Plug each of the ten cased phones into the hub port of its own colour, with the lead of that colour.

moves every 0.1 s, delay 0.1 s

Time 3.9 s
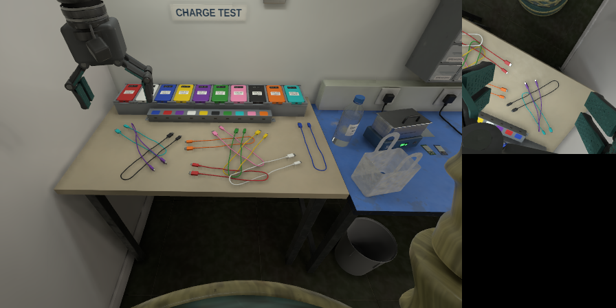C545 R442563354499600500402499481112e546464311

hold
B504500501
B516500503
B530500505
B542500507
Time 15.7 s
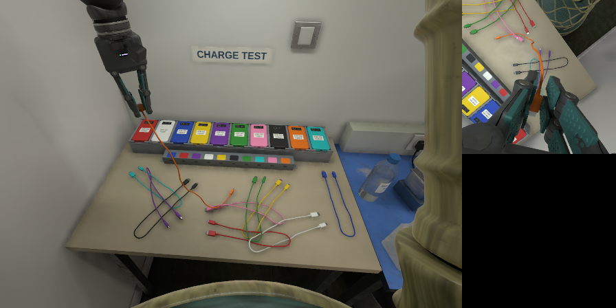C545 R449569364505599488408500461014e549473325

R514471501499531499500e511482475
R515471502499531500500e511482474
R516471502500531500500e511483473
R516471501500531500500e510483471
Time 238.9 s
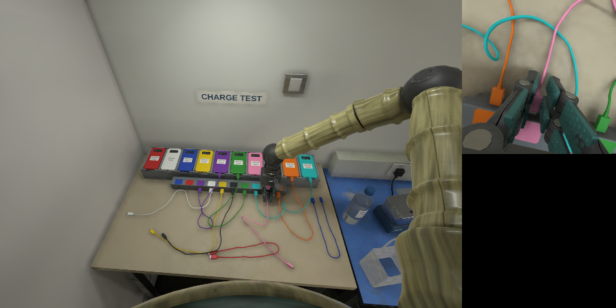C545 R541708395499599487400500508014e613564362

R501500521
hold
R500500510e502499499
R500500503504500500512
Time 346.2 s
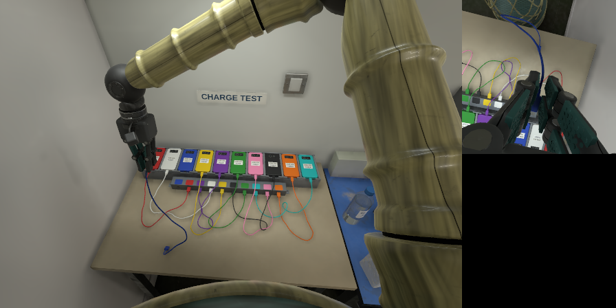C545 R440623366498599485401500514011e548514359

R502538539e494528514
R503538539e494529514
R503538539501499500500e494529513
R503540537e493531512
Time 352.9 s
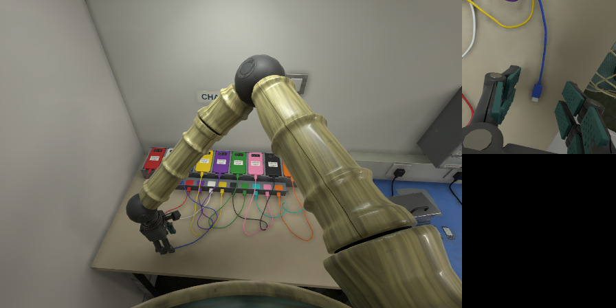C545 R442701340512599501512500401060e518561370

hold
R500501500500500500465
R500506499500499500500
R500513499500498500500
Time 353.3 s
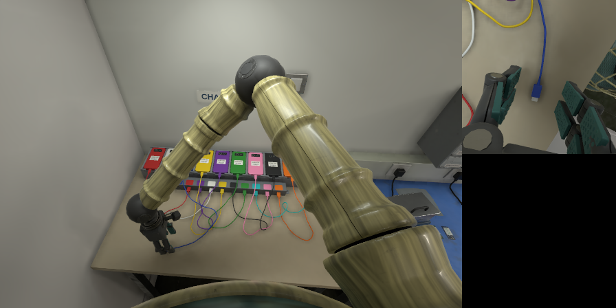C545 R442701340511599501511500401054e518562370

R500518499500497500500
R500520500500497500500
R501519500e496515500
R501516499e497514500
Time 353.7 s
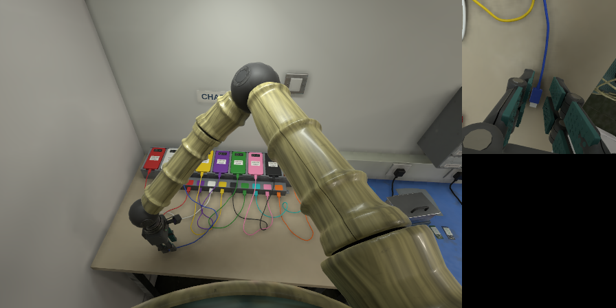C545 R442708340511599501515499401025e515566369

R500511499e498510500
R500507499
R500503500
hold
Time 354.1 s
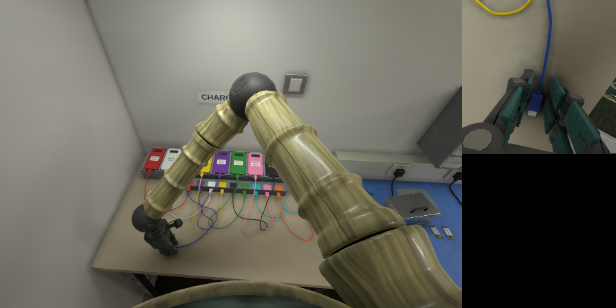C545 R442714340511599501515499401025e514571369

R500502500
R500502500500500500490
R500502500500500499490
R500502500500500499490
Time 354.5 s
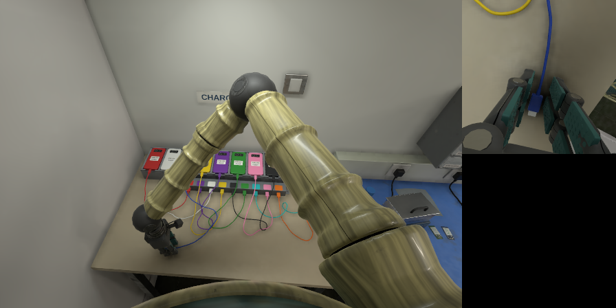C545 R442714340511599501515500401016e514571370

R500501500500500500492
R500501500500500500492
R500501500500500500492
hold
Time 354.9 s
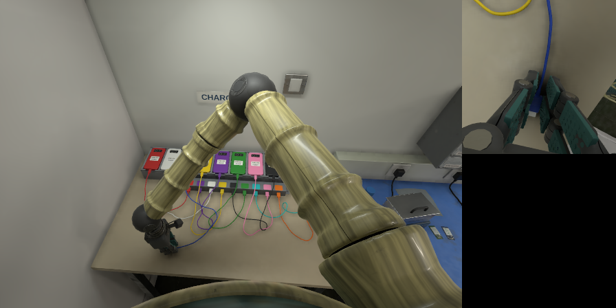C545 R442714340511599501515500401014e514571370

hold
R498492502
R496481506500502500500
R494468512500513500500e511482502
R493460518500525500500e517479503
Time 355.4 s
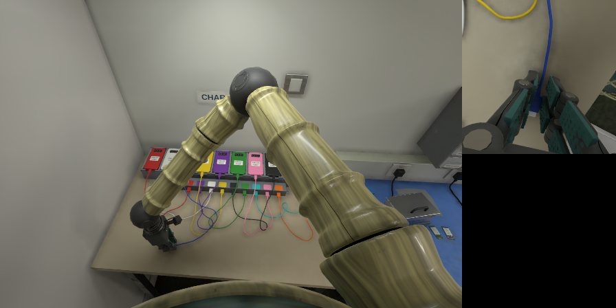C545 R441706343511599501507500400014e516566370

R493464526500537500500e518481503
R493473533500546500500e520489504
R494485536500550500500e517498504
R494493537500550500500e512501503
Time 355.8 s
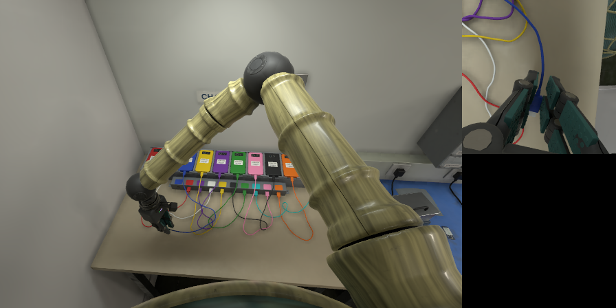C545 R438694356510599493446500416014e524560371

R495498538501549500500e511503503
R495500540501549500500e511505503
R496501544501549501500e508503502
R497501548501546501500e507504502
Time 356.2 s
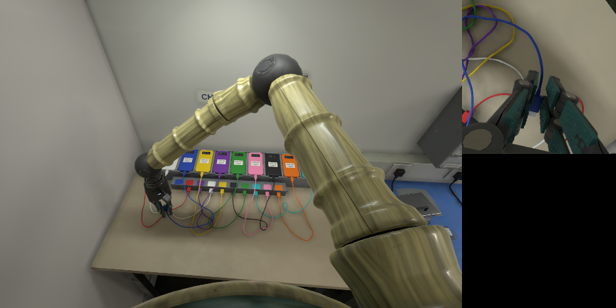C545 R436693374503599488403500476014e528562372

R498502551501532500500e505510502
R498508551501517500500e500520502
R498521543
R499533531501501500500
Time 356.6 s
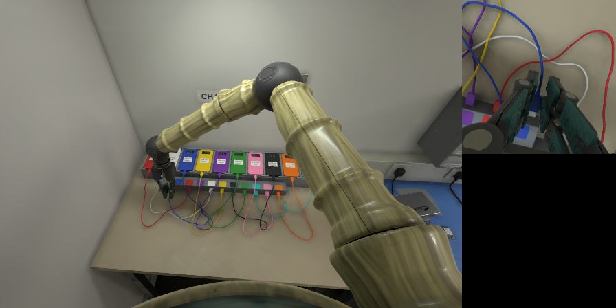C545 R435695393499599488400500508014e529567373

R500533516
R501524505
R505512499
R509504498
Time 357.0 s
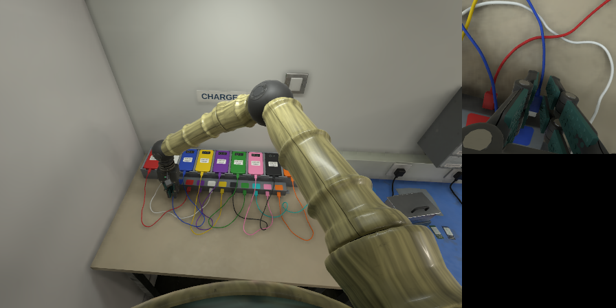C545 R436708400499599489400500509014e526578373

R507501501
R503500504e506505501
R500500503e503505502
hold
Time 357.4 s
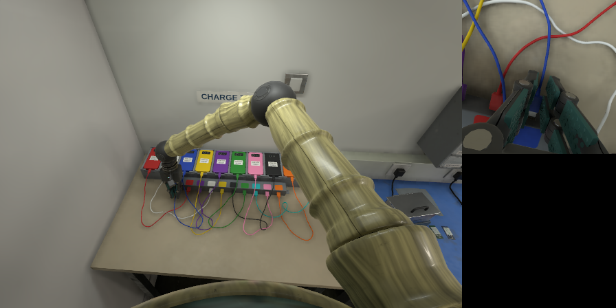C545 R438709400499599489400500508014e528579373

hold
R500499500
hold
hold
R500500501
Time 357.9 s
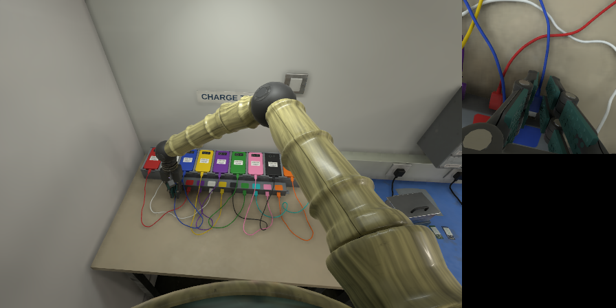C545 R438709401499599489400500508014e528579373

hold
R500500501
R500500502
R500500504
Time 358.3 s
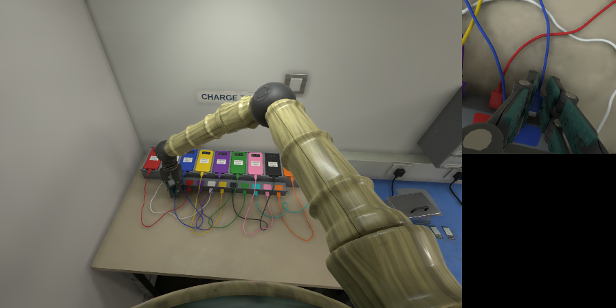C545 R438709401499599489400500508014e528579373

R500500505
R501500508
R501500510
hold
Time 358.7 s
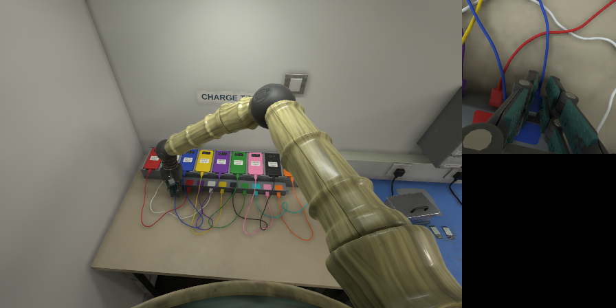C545 R438709402499599488400500508014e528580374

hold
R501500515
R501500521
R501500522
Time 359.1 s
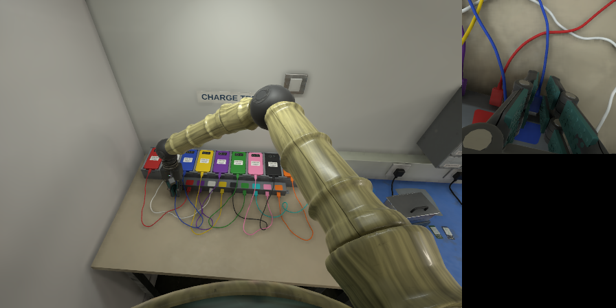C545 R438709404500599485400501508014e527582374

hold
R501501512
R500501505504500501512
R500500503e501497501
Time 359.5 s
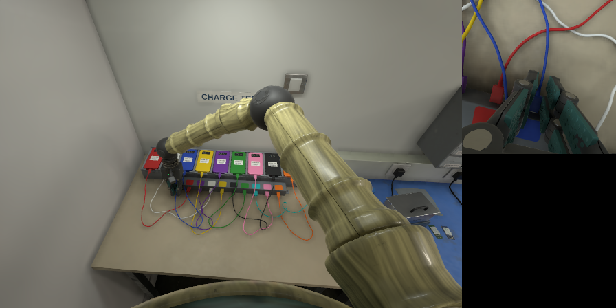C545 R438709404499599486400500508015e528582374

R500500500
hold
R498500499
R498500499
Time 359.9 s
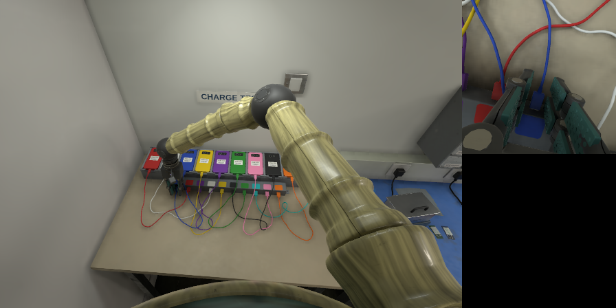C545 R438708404499599488400500508027e528580373

hold
hold
R501500500
R501500500
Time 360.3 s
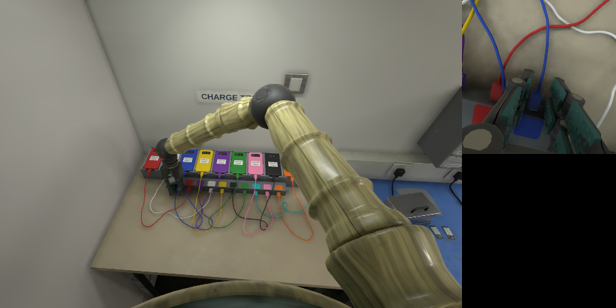C545 R438708404499599488400500508027e528580373

R501500500
R501500500
hold
hold
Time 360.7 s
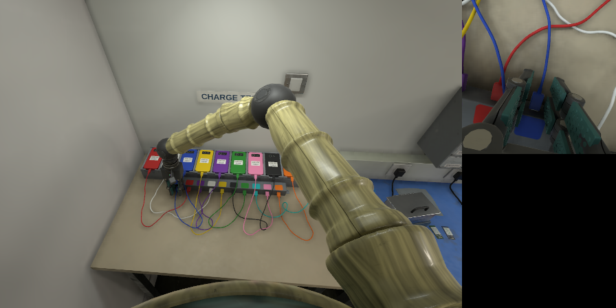C545 R439709404499599488400500508027e528580373

hold
R500501498
R500501497
hold
R500500499
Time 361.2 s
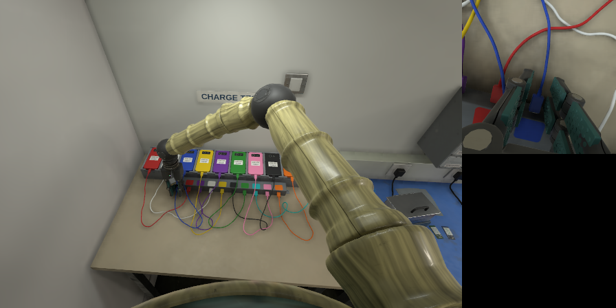C545 R439709403499599488400500508027e528580373

R500500500499500500473
R500500500
R500500500500500500500
hold
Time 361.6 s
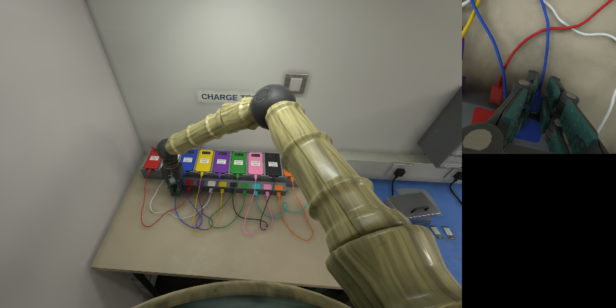C545 R439709403499599488400500508015e528581373

hold
R501500503
R501500507
R501500514
R502500521
